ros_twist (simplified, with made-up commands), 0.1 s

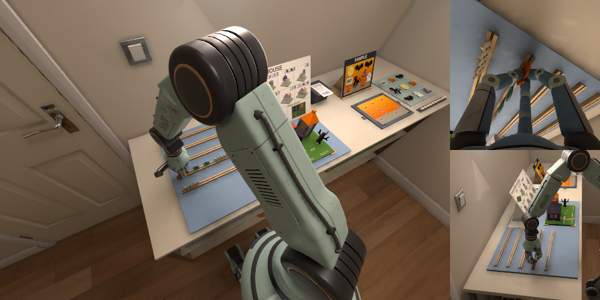R 431 184 52, 0 1 -100, 100 0 0, 6, tips 0 -12 147, 10 6 147, -8 5 147. Base. Camera 38 178 709, 51 -26 -82, -45 -89 0

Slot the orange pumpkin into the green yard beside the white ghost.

twist: {linear: {x: -0.012, y: -0.038, z: 0.134}, angular: {x: 0.00, y: 0.00, z: 0.00}}
gripper: {position: 0.000}
thumb: {thumb_x: 0.000, thumb_y: 0.033, thumb_z: -0.010}
index: {index_x: -0.046, index_y: -0.023, index_z: -0.019}
middle: {middle_x: 0.009, middle_y: -0.011, middle_z: -0.022}
cmd_vel: {linear: {x: 0.000, y: 0.000}, angular: {z: 0.00}}
